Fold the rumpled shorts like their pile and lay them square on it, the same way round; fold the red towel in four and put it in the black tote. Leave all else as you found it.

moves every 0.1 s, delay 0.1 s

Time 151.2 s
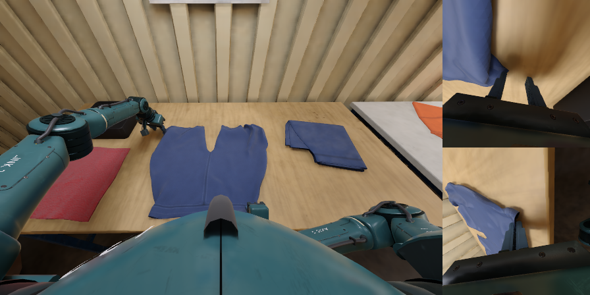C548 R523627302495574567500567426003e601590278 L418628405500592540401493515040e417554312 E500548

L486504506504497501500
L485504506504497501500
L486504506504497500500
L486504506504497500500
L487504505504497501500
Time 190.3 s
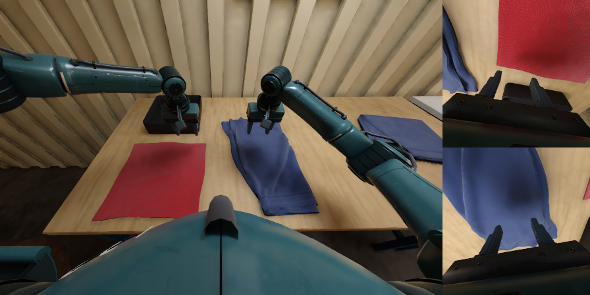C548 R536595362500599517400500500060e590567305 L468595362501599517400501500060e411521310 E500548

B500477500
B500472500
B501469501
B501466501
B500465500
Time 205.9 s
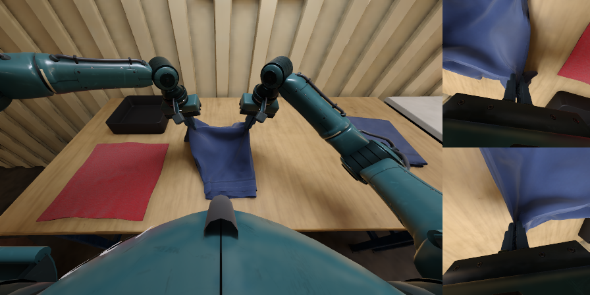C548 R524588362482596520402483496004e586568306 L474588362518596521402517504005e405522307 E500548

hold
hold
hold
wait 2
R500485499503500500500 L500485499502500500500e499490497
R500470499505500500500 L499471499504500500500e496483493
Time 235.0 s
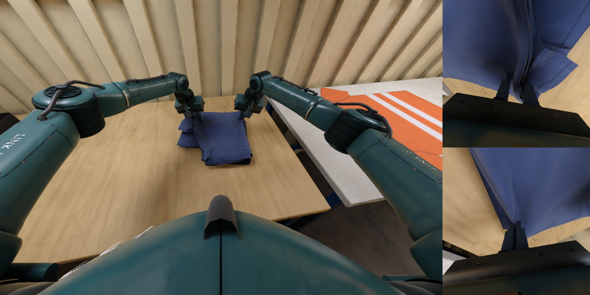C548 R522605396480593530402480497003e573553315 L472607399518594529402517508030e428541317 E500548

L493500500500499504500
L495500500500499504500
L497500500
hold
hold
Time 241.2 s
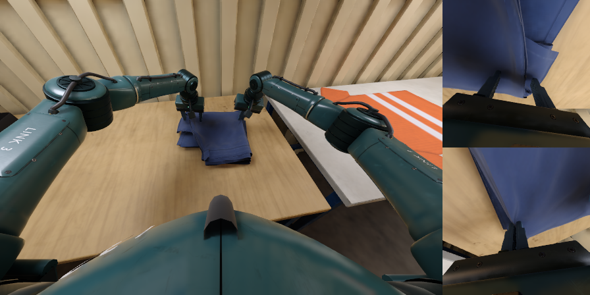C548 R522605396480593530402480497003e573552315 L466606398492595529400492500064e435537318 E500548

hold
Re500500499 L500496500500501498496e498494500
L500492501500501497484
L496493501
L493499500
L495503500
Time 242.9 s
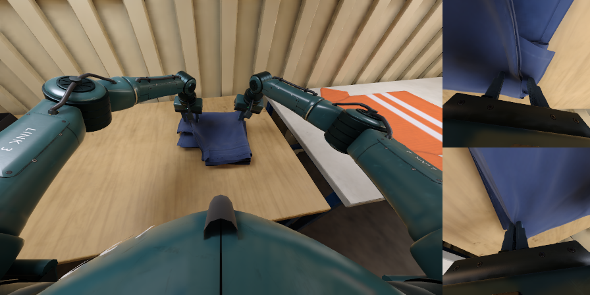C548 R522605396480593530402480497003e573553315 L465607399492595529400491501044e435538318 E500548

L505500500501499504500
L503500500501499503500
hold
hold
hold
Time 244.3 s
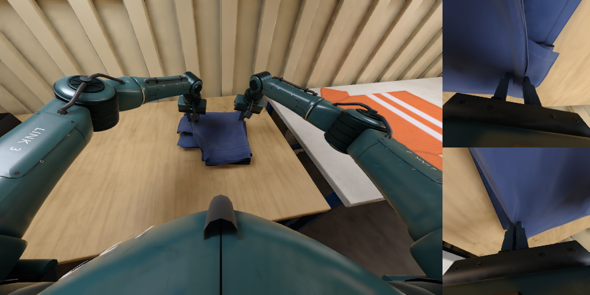C548 R522605396480593530402480497003e573553315 L467607398487594530401487499028e438538319 E500548

L506499500500500500490
L504499500499500498491
L503499500499501497492
L503499500500501497495
hold
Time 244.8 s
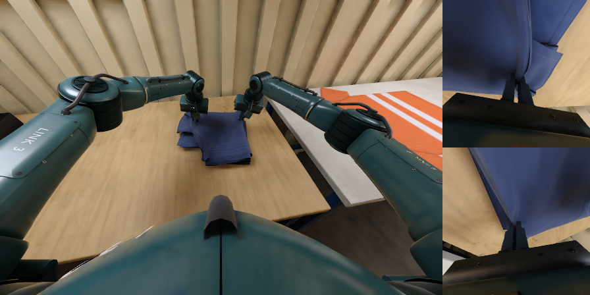C548 R522605396480593530402480497003e573553315 L470607398489595529401489500005e440538319 E500548

L501500501500500499500
hold
L500500500
hold
hold
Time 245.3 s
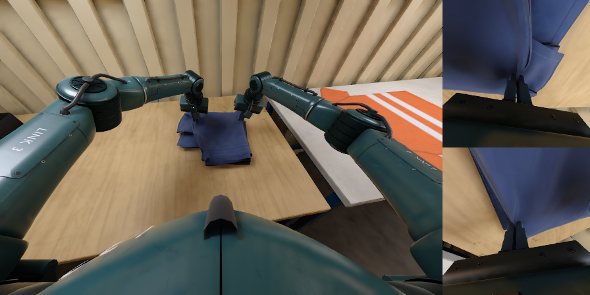C548 R522605396480593530402480497003e573553315 L470607398490595529401490500005e439538319 E500548

hold
R500499500 L500499500500500499500
R500495500 L500494500500501497500
R500489500 L500488500500502494500
R500486500 L500485500500503492500
R500487500 L500484500500502492500
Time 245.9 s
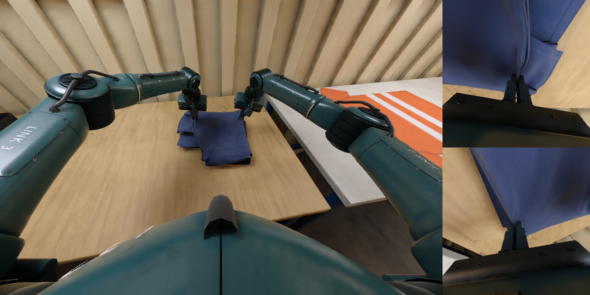C548 R522602396480593530402480497003e573552315 L470603398496595530400496502005e436536319 E500548

R500488500 L500485500499502493500
R500488500 L501486500499502493500
R500492500 L499491501
R500497500 L500496501500501498500
hold
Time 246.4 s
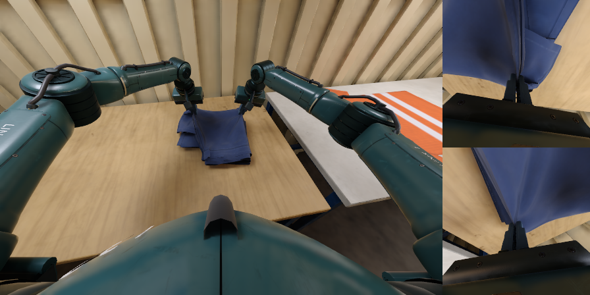C548 R522597396480593530402480497003e574549316 L470597398507595529400506505005e430534318 E500548

hold
hold
R500490495500500499500 L499490494501500499500e490488498
R500479490501500498500 L499480489501500498500e482481495
R501473488501501498500 L499474487501501498500e480482493
R501475488501501498500e512485499 L500475487501501498500
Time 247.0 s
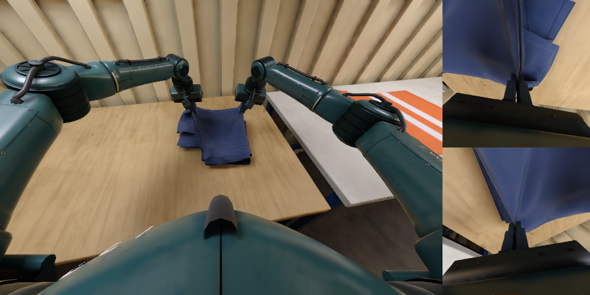C548 R522593394481593531402481497003e576547315 L470593396509595530400508505005e426530316 E500548

R500476489500501498500 L500475488501501498500
R500475488500501498500 L500475487501501498500
R500474488501500498500 L500475487501501497500
R500475488501500498500 L500476488
R500476487 L500476487501500499500
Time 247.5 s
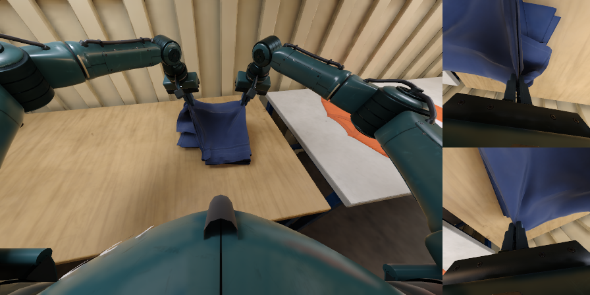C548 R522579388486593533401485498003e581540315 L470579389514594532401512507005e417522313 E500548

R499478486501500499500 L500477486
R499478485 L499477486
R499478485 L499478486501500500500e491486492
R500477486501500500500 L500478486e491485491
R500477486 L499478485501500500500e491487491
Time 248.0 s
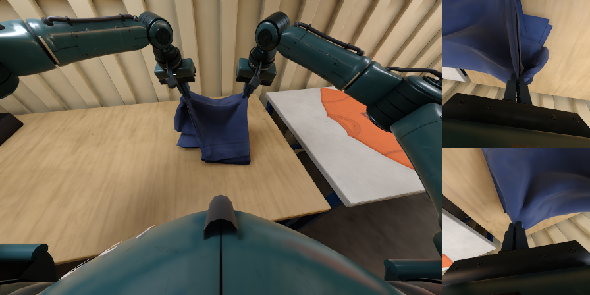C548 R522567380487593534401487498003e585535314 L470567382515593534401513508005e411516309 E500548

R499478486 L499478485501500500500e492487491
R499478485501500500500 L499478486
R499477485 L499477486501500500500
R500477486501500500500 L500477486
R499477486 L500477486501501499500
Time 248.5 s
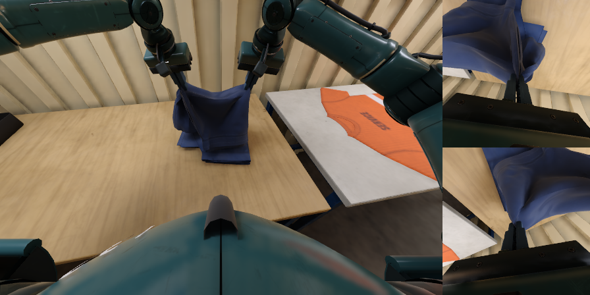C548 R522555372487592537401487498003e588530312 L469555374514592536401513508005e407509304 E500548

R499479485501500500500 L499479485501501500500
R499486482 L499486483501500500500
R499494480e507494496 L499494480
R499498479 L499498479501500500500
R499498478 L499498478
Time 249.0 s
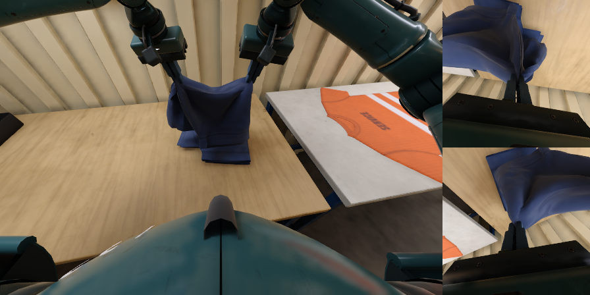C548 R521546363487591538401487498003e591526310 L469547365515592537401513508005e402505299 E500548

R499499478501500499500 L500498478
R500499478 L500498478500500500500e491495490
R499498478 L499498479e491494489
R499497478 L499498479501500500500
R499498479500500500500 L499498478
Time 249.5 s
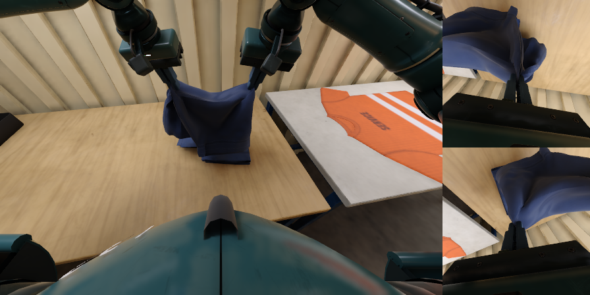C548 R521546352488591540401488498003e595526308 L469546354515591539401513509005e397504294 E500548

R499498478 L499498478
R499498478500500500500 L499498479
R499498478 L499498479500500500500
R499498478501500500500 L499498478501500500500
R500498480 L499497480
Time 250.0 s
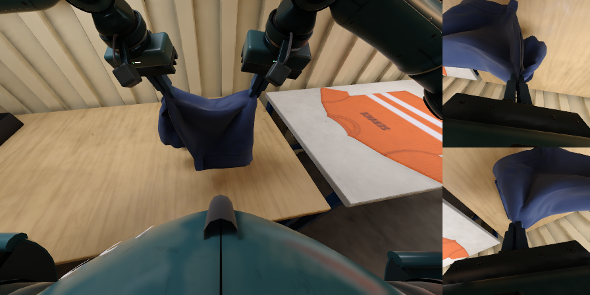C548 R521545340487591540401487498003e597525307 L468545342515591540401512509005e393503289 E500548

R500499488 L500498488
L500500496
hold
hold
R500499499
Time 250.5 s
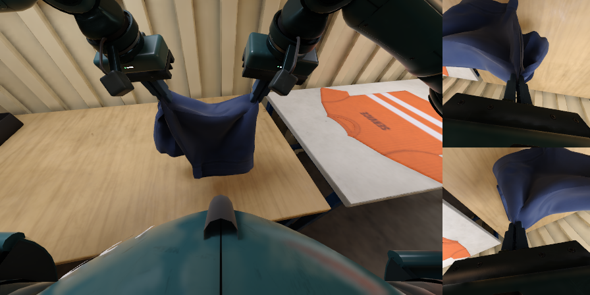C548 R521544335487590541401487498003e598524307 L468545336515590540401512509005e391503287 E500548

hold
L500499500
hold
hold
L500499500
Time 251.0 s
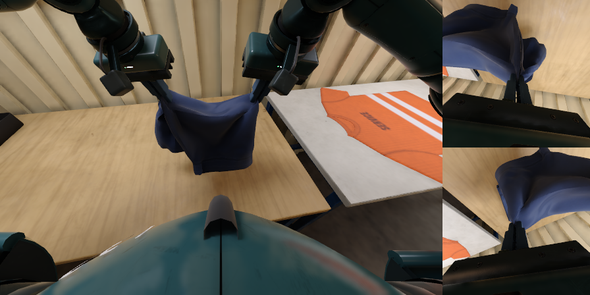C548 R521544335487590541401487498003e598524307 L468544336515590540401512509005e391503287 E500548

hold
hold
hold
hold
hold
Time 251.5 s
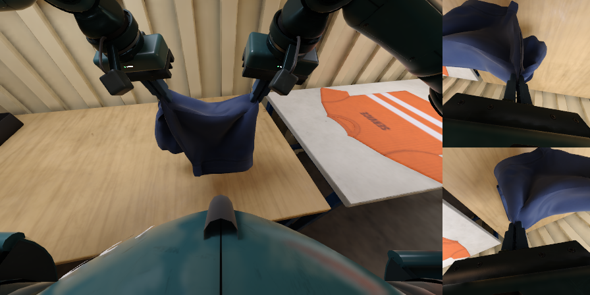C548 R521544335487590541401487498003e598524307 L468544336515590540401512509005e391503287 E500548

hold
hold
hold
hold
hold
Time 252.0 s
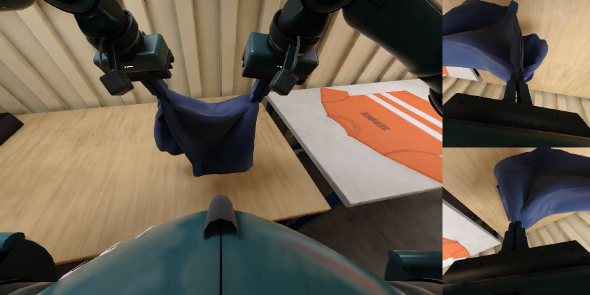C548 R521544335487590541401487498003e598524307 L468544336515590540401512509005e391503287 E500548

hold
hold
hold
hold
hold
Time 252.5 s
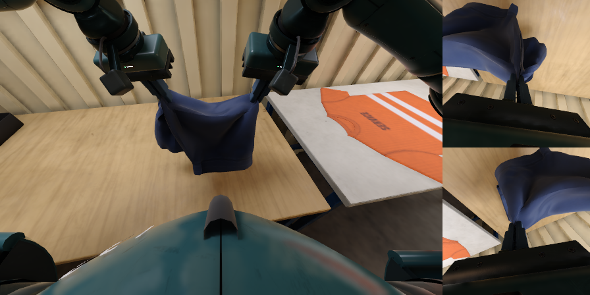C548 R521544335487590541401487498003e598524307 L468544336515590540401512509005e391503287 E500548

hold
hold
hold
hold
hold
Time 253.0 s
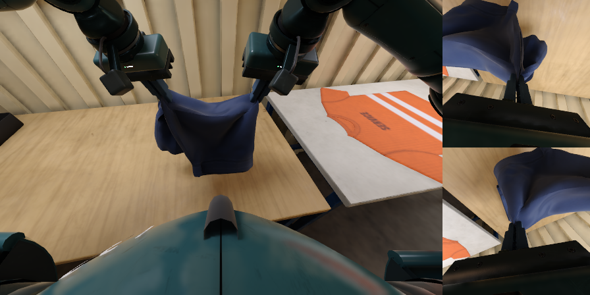C548 R521544335487590541401487498003e598524307 L468544336515590540401512509005e391503287 E500548

hold
hold
hold
hold
hold
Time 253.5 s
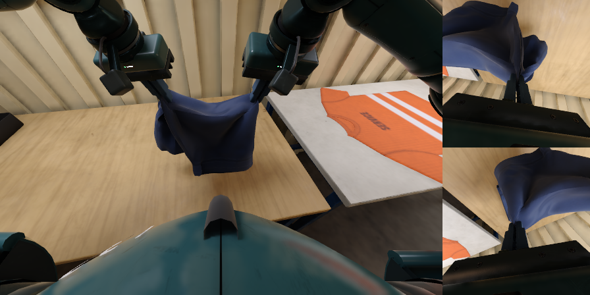C548 R521544335487590541401487498003e598524307 L468544336515590540401512509005e391503287 E500548

hold
hold
hold
hold
hold
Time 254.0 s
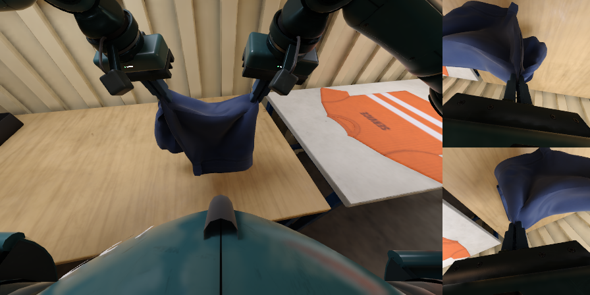C548 R521544335487590541401487498003e598524307 L468544336515590540401512509005e391503287 E500548

hold
hold
hold
hold
hold
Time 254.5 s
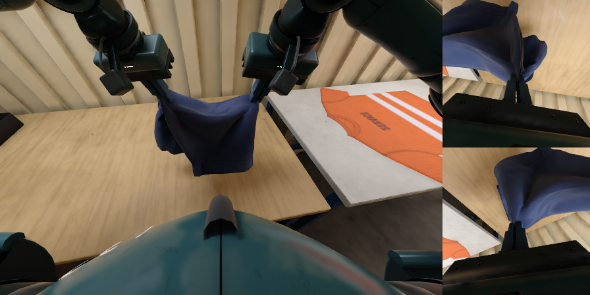C548 R521544335487590541401487498003e598524307 L468544336515590540401512509005e391503287 E500548

hold
R501509500499500500500 L499509499499500500500
R502519500498500500500 L498519499498500500500e497505500
R502524500497500500500 L497523500498500500500e497507501
R502523501 L498522501498500500500e497507502
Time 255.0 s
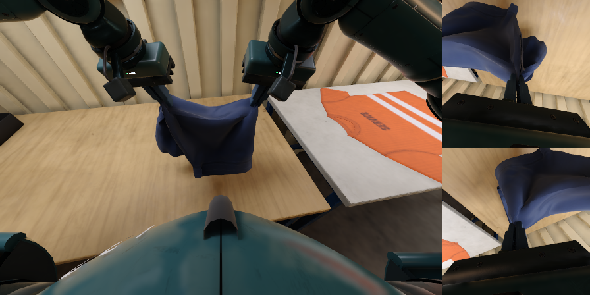C548 R521548335487591540401487498003e598527306 L468548336515591539401512508005e390504288 E500548

R502521506498500500500 L499520506498500500500
R502518512498500500500 L500518513498500500500
R502517516498500500500 L500517516498501500500
R501517517498500499500 L500517516498500500500
R501517516e499506501 L500517516
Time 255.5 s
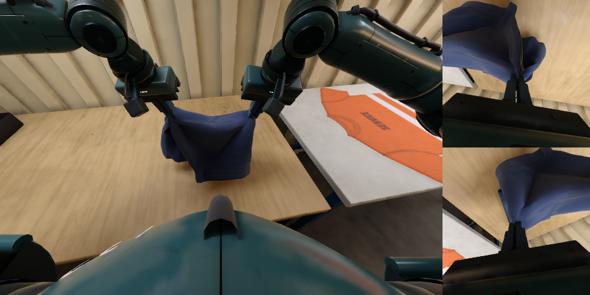C548 R522559339487592536401487498003e600533306 L467559341515592535401513508005e391508291 E500548

R500517516499500500500e501505500 L501517516499500500500
R501517516499500500500 L501517516498501499500
R501517516498500500500 L501516516498500499500
R501516516 L500516516498500500500
R502517516498500500500 L500517516
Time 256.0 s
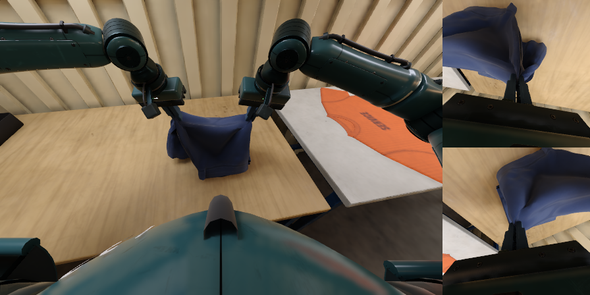C548 R522568348487594533401487498003e599537307 L468568350515594532401514508005e394512296 E500548

R501517518 L501517517499500500500
R501517519499501500500 L501517519499500500500
R501517520499501500500 L501517520498500500500e510506510
R501517520498500500500 L501517520498500500500
R502517520 L501516520499500500500
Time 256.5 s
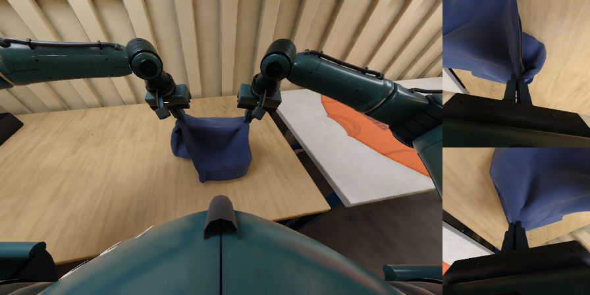C548 R522579359487595529401487499003e595542309 L468579361515595528401513507005e400518303 E500548

R501517520499500500500 L500517519499500500500
R501517520499500500500 L500517520499500500500
R501517520499500500500 L501517520498500500500
R501514518 L501514518
R502512516 L501512516
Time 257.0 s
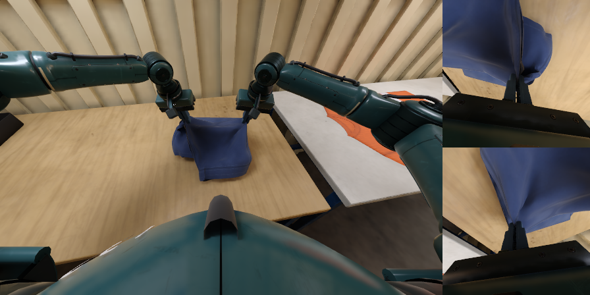C548 R522587369486595526401486499003e591546310 L468587371515596525401513507005e405523307 E500548

R501511515500500499500 L500510514
R501511515 L500511514500500500500
R501510515 L501510515
R502510515500501500500 L501511515
R501511515 L501510515500500500500e513507507
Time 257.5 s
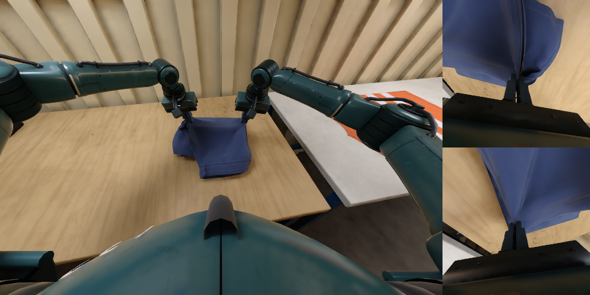C548 R523594377487596526401487499003e587548312 L468594379514596525401513507005e411528311 E500548

R501511515499500500500 L500511515e513505506
R501511515 L500511515499500500500
R501510515 L500511515
R501509514 L501509513
R501507512 L501508512
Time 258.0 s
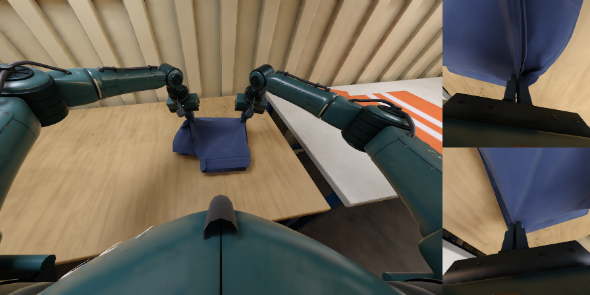C548 R523600385486596524401486500003e580550314 L469600387514596523401513506005e418532315 E500548

R501507512 L501507512
R501507512 L500507512
R500507512501500499500 L501507512
R501507511 L500507511
R501504507 L500504506
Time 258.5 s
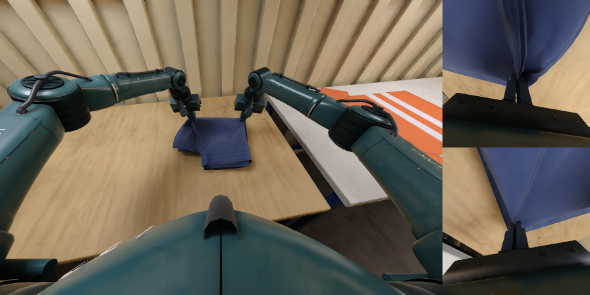C548 R523604392487596524401486499003e574551316 L469604393514596523401513506005e425537317 E500548

L500502502
hold
hold
hold
R500501503 L501500504501500500500
R501502506501501500500 L501501508502500500500
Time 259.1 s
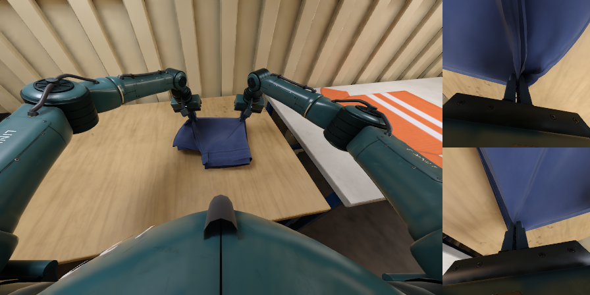C548 R523605393487596525401487499003e572551316 L469605395514596524401513506005e427538317 E500548

R501502508502501500500 L501502511
R501502508502500500500 L501502511502500499500
R501502508502500499500 L502503510
R500502507502500499500 L501503510502500500500
R500501505 L502501507
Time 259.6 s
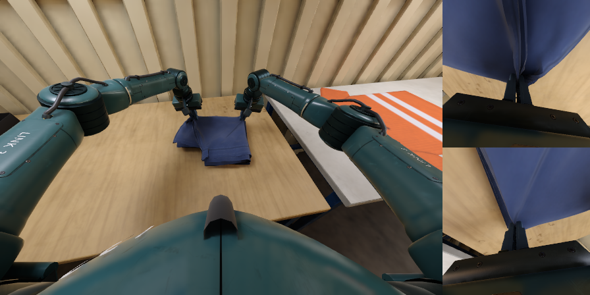C548 R524606397487595528401487500003e568551317 L470606400515595526401514507005e433541318 E500548

L501500503
R500500500
hold
hold
hold
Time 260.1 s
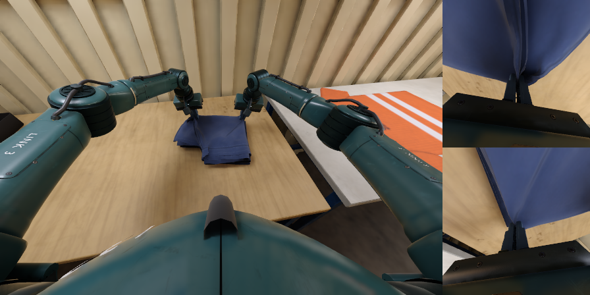C548 R524606398487595528401487499003e568551317 L470606402515595527401513507005e434541318 E500548

hold
R502501500500500500510 L497501500500500500510
R505502500500500500521 L495501500500500500520
R506502500 L494502501
R507501500500500500507 L494501500500500500506
R508500500 L493501500
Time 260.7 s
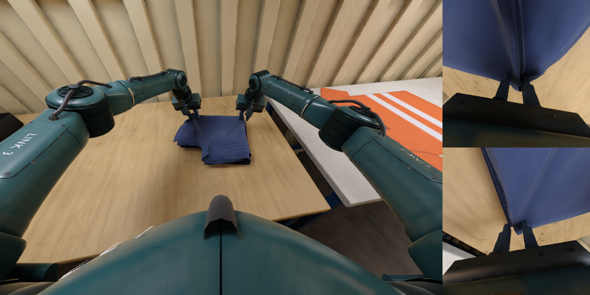C548 R526606398487595528401487499027e569552316 L468606402515595527401513507026e433541318 E500548

R508499500e507495500 L492500500
R507499500e507495499 L492499500
R508499500e506499499 L492499501
R508499499 L492499501
R508498499500500500504 L492498500500500500504
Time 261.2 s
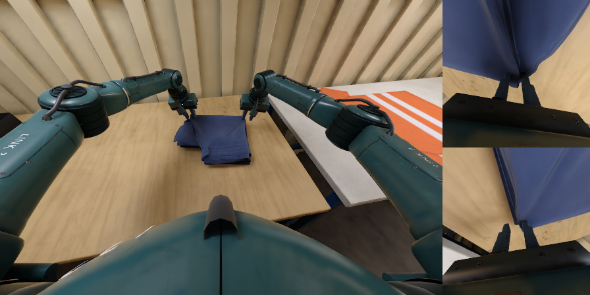C548 R530606398487595528401487499027e573551316 L464606402515595527401513507026e430541318 E500548

R507490498 L492490499
R506480497 L492481497
R506475497 L493475496
R507475495499500500505 L493475495500500500505
R506474488 L493474489499500500500e481479493
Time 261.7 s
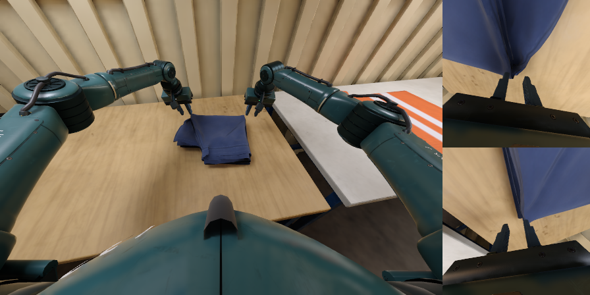C548 R534598397487595528401487499035e578548315 L460598401515595528401513507034e425537317 E500548

R507472481499500501505 L492472480499500500505e473475490
R507471477499500501500 L490470476499500500500e471477488
R507471477498500500505 L490471475498500500505e474480487
R507472478 L490472476
R508471478498500500505 L491471476498500500505
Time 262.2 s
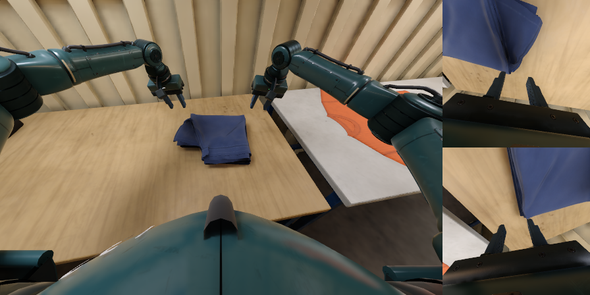C548 R538582386487596527401487500046e589543312 L455582390515595526401513507045e412526311 E500548

R508471477 L491471476
R507473479498500501500e516486492 L491473478
R504484487e509490495 L494484486499500500500
R501495495
hold
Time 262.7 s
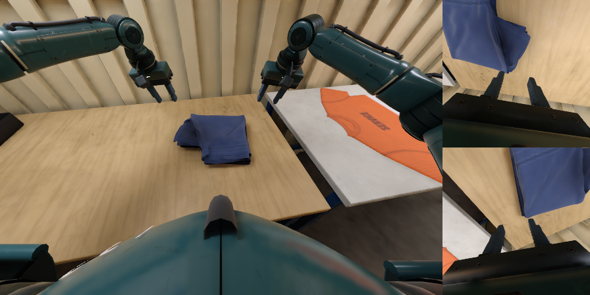C548 R541570377487596525401486500051e598537308 L451570379515596525401514507050e401519304 E500548

L500501501
hold
B500501500
B500502500
B499504500
B499505501
